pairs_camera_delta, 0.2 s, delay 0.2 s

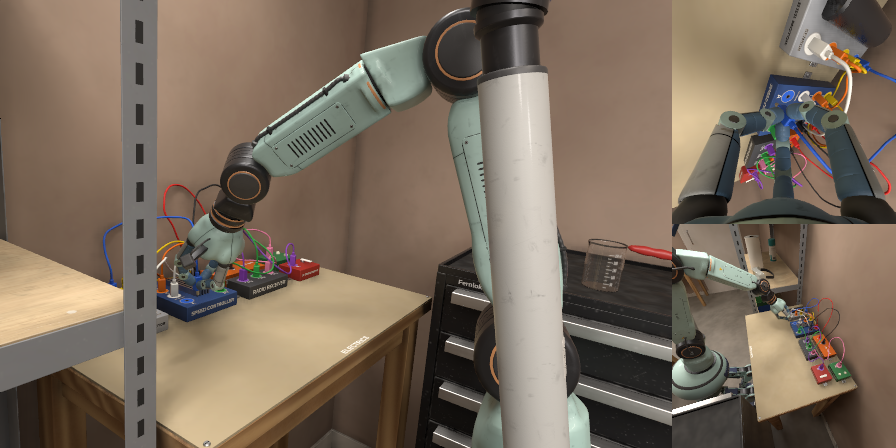R -249 103 815, -46 72 53, -56 -69 46, 7, tips 0 -9 143, 12 5 145, -12 5 145. Base. Camera 356, 8 -98 -19

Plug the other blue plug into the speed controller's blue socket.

position x=-23 y=+5 z=+24 rotation rx=+3.7 ry=+2.8 rz=+4.8 grip=-7 thumb thumb_x=+0 thumb_y=+6 thumb_z=-3 index index_x=-19 index_y=-5 index_z=-11 middle middle_x=+19 middle_y=-5 middle_z=-10 | base forward=+0 left=+0 turn_left=+0.0
